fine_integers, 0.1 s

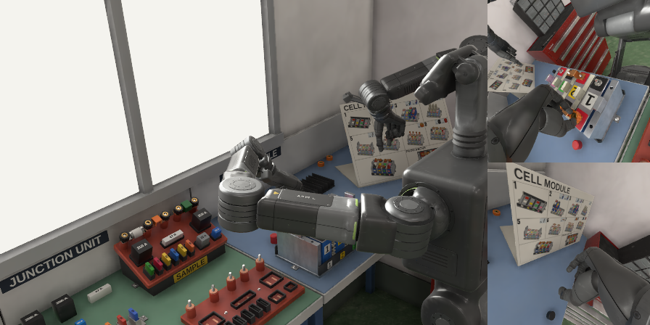R 408 -330 1054, 0 0 -100, 5 -100 0, 21, tips 15 22 124, 15 72 126, 6 44 74, -10 41 66, -22 39 59. L 446 90 987, 1 -1 -100, 48 88 0, 1, tips 15 -36 124, 15 -60 126, 7 -44 74, -10 -40 66, -22 -39 59. Base. Camera -412 1020 1724, 68 -61 -41, -69 -72 -8
40804,-32995,105374,-31370,-726,31,2066,1486,2220,12429,1515,7194,12563,619,4379,7439,-989,4055,6615,-2169,3908,5925,44610,8991,98742,7755,30353,-57,114,1468,-3568,12436,1549,-6013,12568,654,-4352,7389,-1006,-4043,6635,-2157,-3869,5944,0,0,0

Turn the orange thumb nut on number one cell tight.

40872,-32992,105329,-31357,-729,37,2060,1477,2186,12428,1461,7228,12570,606,4377,7377,-992,4066,6615,-2150,3909,5918,44456,9006,98335,15497,27325,42,121,1480,-3505,12441,1545,-5924,12600,652,-4344,7388,-1008,-4046,6645,-2105,-3877,5884,-10,6,2
